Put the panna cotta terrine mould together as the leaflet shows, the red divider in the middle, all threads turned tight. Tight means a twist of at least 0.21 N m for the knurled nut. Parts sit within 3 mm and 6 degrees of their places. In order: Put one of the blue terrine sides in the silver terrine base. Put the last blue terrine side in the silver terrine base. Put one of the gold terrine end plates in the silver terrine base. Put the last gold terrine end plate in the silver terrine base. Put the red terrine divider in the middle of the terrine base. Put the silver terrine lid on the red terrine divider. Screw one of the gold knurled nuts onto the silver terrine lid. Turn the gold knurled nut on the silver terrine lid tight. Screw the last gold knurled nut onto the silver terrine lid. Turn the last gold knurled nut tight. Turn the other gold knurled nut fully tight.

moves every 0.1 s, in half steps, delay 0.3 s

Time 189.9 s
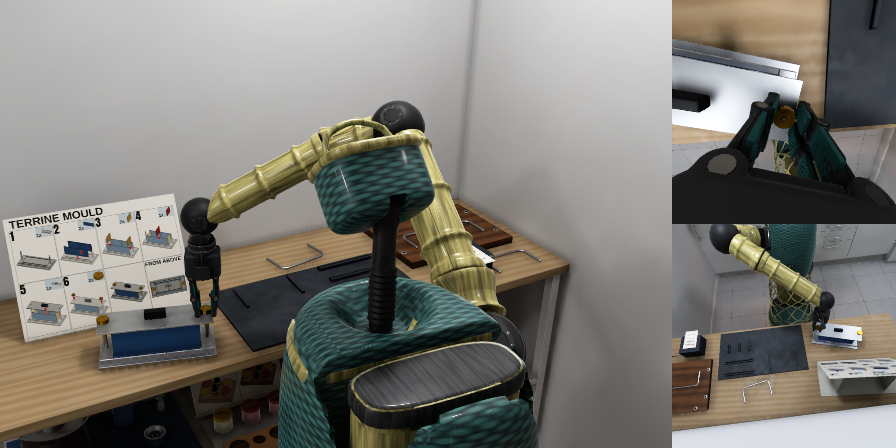C525 R426740642500600500600500509024e534630643

R500500500500518500500
R500500500500518500500
R500500500500520500500
R500500500500520500500
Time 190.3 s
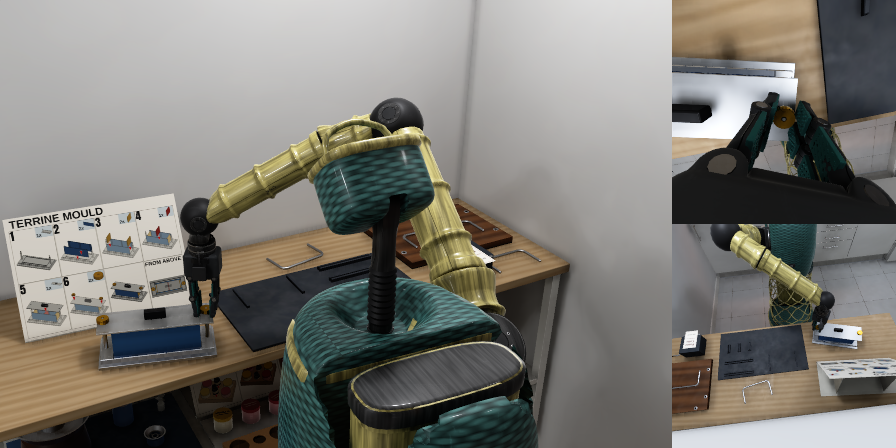C525 R426740642500600500600500495025e533628641

R500500500500498500500
hold
hold
hold
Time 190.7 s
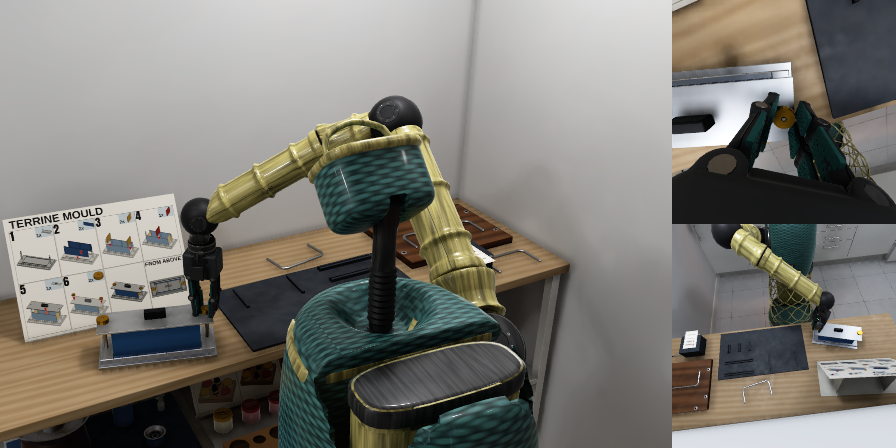C525 R426740642500600500598500482025e532626640

hold
R500500500500508500500
R500500500500514500500
R500500500500512500500
hold
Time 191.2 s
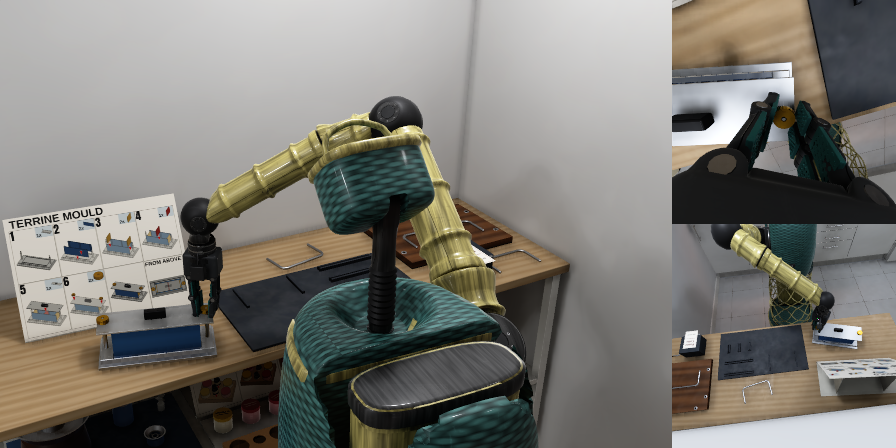C525 R426740642500600500599500486024e533627640

hold
R500500500500504500517
hold
hold
